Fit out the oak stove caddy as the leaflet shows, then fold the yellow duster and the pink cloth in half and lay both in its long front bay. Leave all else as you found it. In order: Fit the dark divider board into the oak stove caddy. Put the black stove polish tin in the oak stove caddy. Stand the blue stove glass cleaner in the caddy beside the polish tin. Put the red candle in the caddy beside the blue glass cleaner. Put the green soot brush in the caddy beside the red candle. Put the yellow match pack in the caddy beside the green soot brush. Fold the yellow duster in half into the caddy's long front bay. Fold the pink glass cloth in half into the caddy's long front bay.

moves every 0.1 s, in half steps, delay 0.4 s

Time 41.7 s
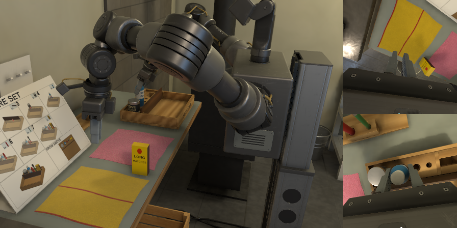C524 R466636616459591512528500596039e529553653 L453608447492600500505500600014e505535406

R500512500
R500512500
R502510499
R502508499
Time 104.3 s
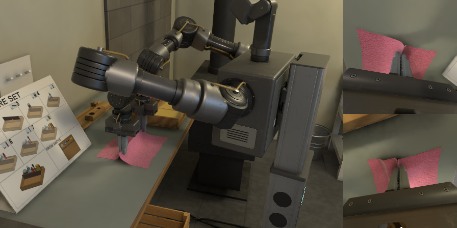C524 R476653556500600500595500470002e516560598 L461653511499600500405499530002e454560455

R511402532 L513400532e539434521
R519422557e544442532 L519420557e528446547
R525442580e552442548 L525442580
R530468597e551456565 L530470596
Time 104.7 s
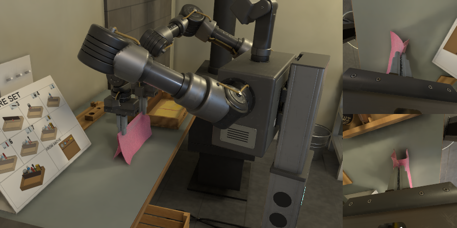C524 R476633556500600500595500470002e521548598 L461633511499600500405499530002e461546452

R533486605 L534488603
R533498605 L535498604500498500500
R533500605502498499500 L535502604
R535500604 L534502603
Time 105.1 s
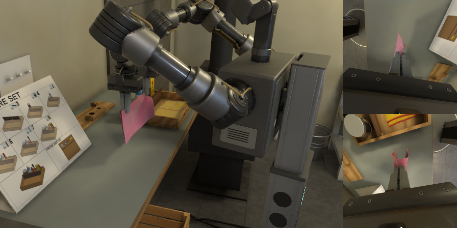C524 R479617565500600501595501470002e530536603 L465617520499600500405500530002e467534459

R535500604 L534502603e521496602
R535498604 L535502604e530498602
R534498603e551494559 L535502604500498500500e533502601
R533500605e552496556 L535502604e537508599
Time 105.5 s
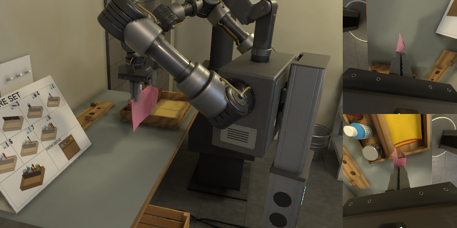C524 R485615586500600500595500470002e538533619 L471615540499600499404500529002e469532479

R532500603500498500500e551498553 L534502603e541508598
R533500605 L534502603e547512596
R534498603 L532502603e554514594
R533498601 L531502601
